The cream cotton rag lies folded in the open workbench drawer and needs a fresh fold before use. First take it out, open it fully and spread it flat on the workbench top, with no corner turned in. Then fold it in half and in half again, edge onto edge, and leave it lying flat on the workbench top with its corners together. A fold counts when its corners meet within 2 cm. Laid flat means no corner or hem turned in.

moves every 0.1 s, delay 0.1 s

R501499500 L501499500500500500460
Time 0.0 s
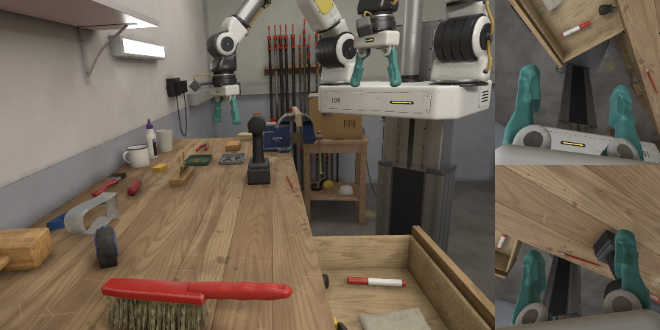C515 R489538497500600500434500575072e542437527 L568515435500600500434500575072e626425474

L502503498500500500460
L503510495500499500460
L504521490500498500460
L505531484499497500500
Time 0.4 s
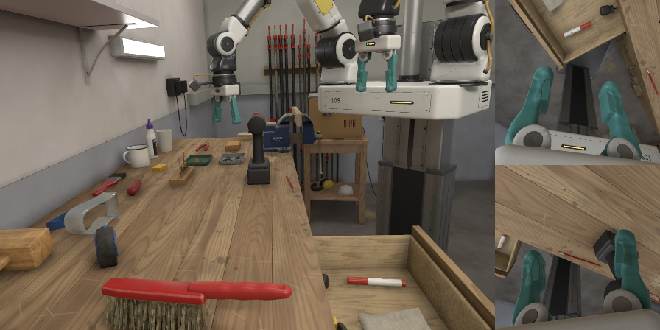C515 R489538497500600500434500575072e542437527 L569518434500600500433500574035e625425473

L506539480499496500500
L507543478499496500500
R501499501 L508546476499496500500
L507546476499496500500
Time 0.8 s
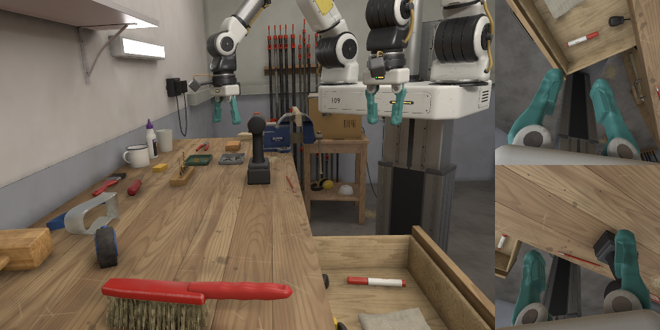C515 R488538497500600500434500575072e542437527 L571535426501600500429501571029e616429465

L507547476499496500500
L508547476498496500500
L508547476498495500500
L507546476499495500500
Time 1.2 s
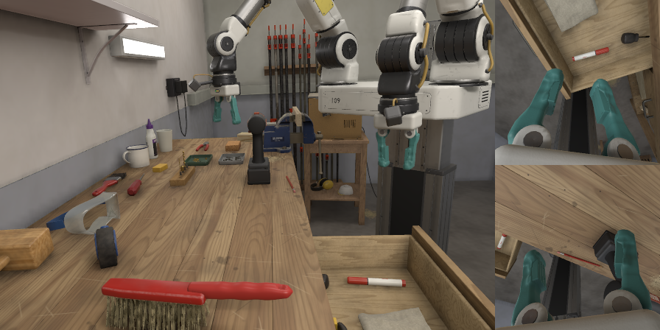C515 R488538497500600500434500575072e542437527 L574555416502600499425502566029e606438452

L507546477499496500500
L507546476498496500500
L507547476498496500500
L507547476499495500500
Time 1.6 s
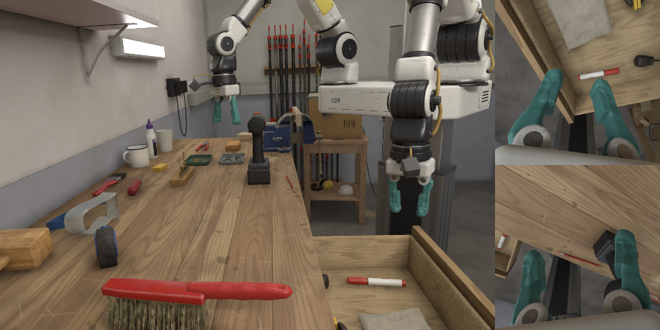C515 R489538497500600500434500575072e542436527 L577574406503600498421504562029e598451440

L507547476499495500500
L507546476499496500500
L506546477498496500500
L506547479498497500500
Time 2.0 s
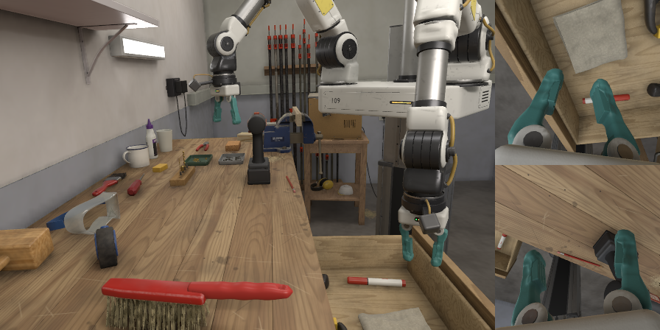C515 R489538497500600500434500575072e542436527 L580594396504600498418505557029e596469429

L504546484499498500500
L503544491499498500500
L501542496
L500542499
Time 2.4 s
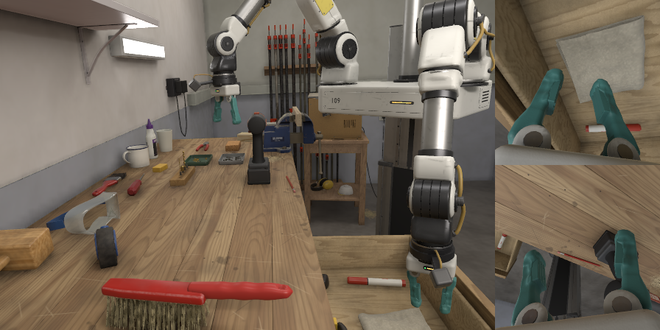C515 R489538497500600500434500575072e542436527 L582613390505600498416506554029e596489424

L500535500
L500526501
L500514501
L500505501
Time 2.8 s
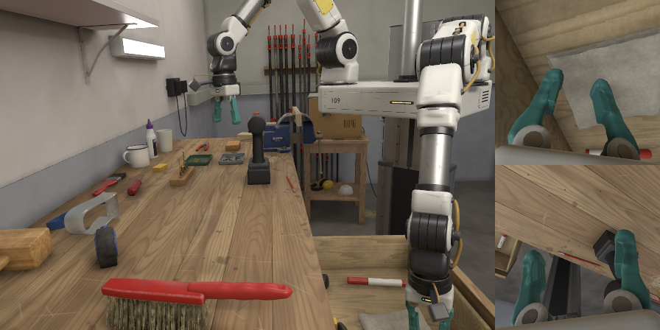C515 R489538497500600500434500575072e542436527 L582626390505600497416506553029e597505425

hold
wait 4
L501498501
hold
hold
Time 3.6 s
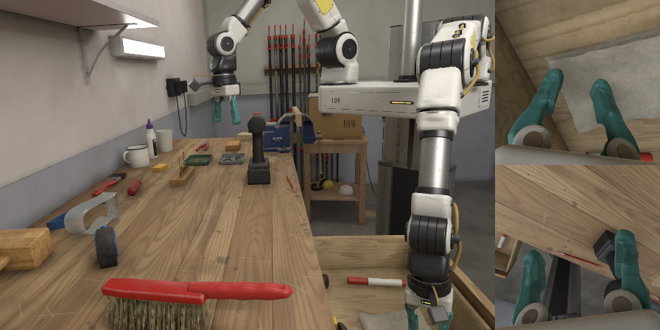C515 R489538497500600500434500575072e542436527 L582627390505600497416506553029e597506425

L501500501
L500507500
L499514499
L499516499
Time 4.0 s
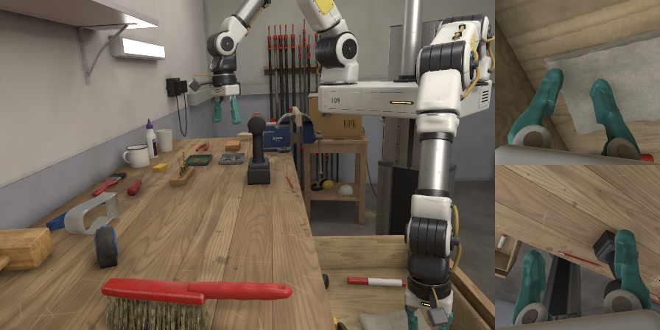C515 R489538497500600500434500575072e542436527 L582629390505600497416506553029e597507426

L500512500
L501507501
L501503501
L501501501
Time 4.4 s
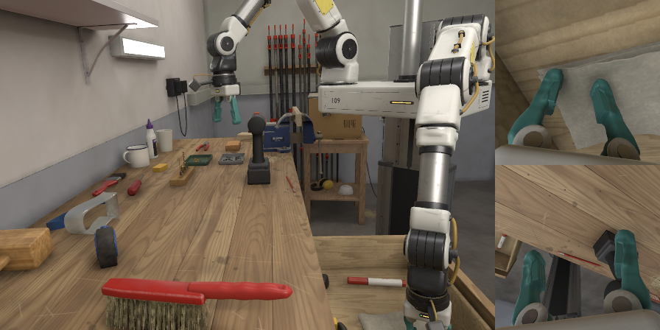C515 R489538497500600500434500575072e542436527 L581633390505600497416506553029e599514427

hold
hold
L501501501501500501500
L501500501
L501500501501500501500
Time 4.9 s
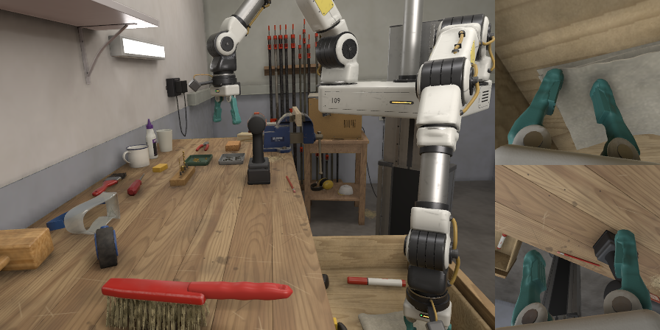C515 R489538497500600500434500575072e542437527 L581634390504600497416505553029e599515427

hold
hold
L500499501500501501500
L500499501501501501500
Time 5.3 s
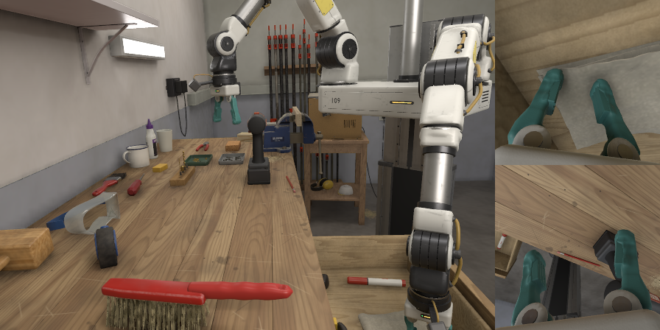C515 R489538497500600500434500575072e542437527 L581634390503600498416504553029e600514426

L501500501501500501500
L501500501
hold
hold
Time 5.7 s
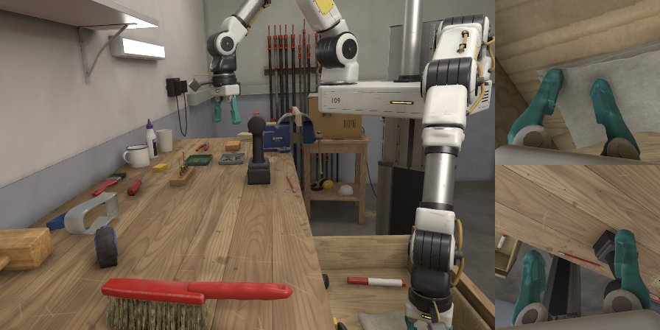C515 R489538497500600500434500575072e542437527 L581634390502600499416502554029e601514426

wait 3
L501500501499500500490
L501500501499500500490
L501500501500500500490
hold
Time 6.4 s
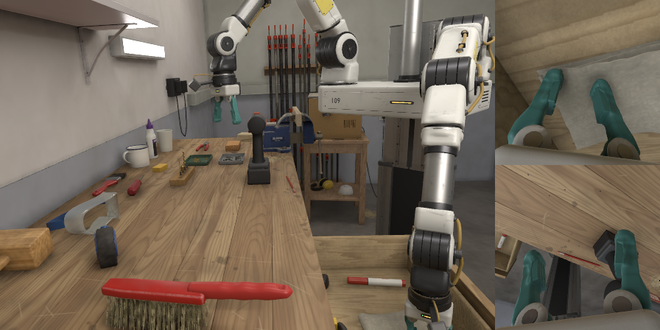C515 R489538497500600500434500575072e542437527 L581634390502600498416503554029e600514426

hold
L500499501500500500490
L500499501500500500490
L500499500500500500495
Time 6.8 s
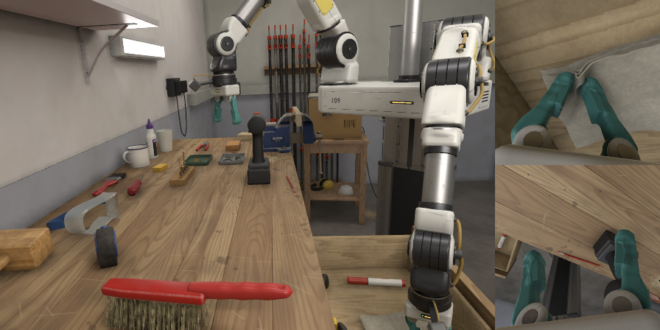C515 R489538497500600500434500575072e542437527 L581634390502600499416503554008e600514426

hold
L501499501
hold
hold
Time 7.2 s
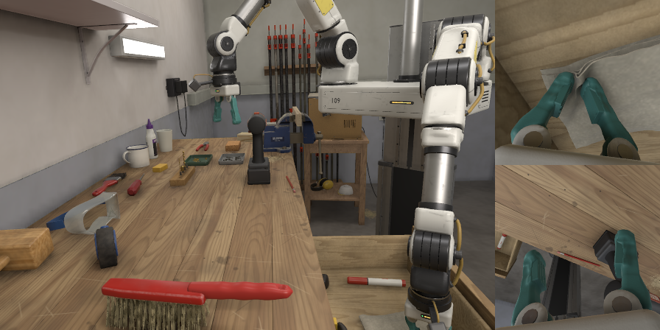C515 R489538497500600500434500575072e542436527 L581634390503600499416503554004e600514426

hold
hold
L501498500
L501496500
L500492501
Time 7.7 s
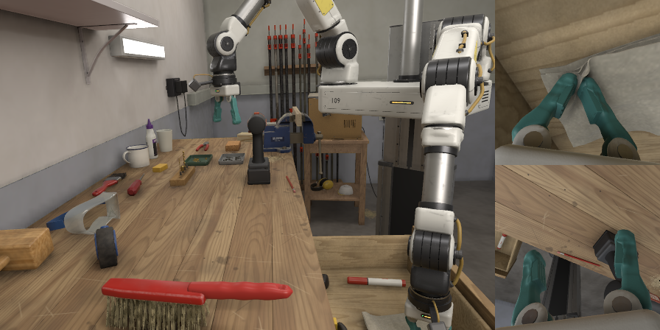C515 R489538497500600500434500575072e542436527 L581633390502600499416503554002e600514426

L500488501
L500485501
L500482501
L500480501
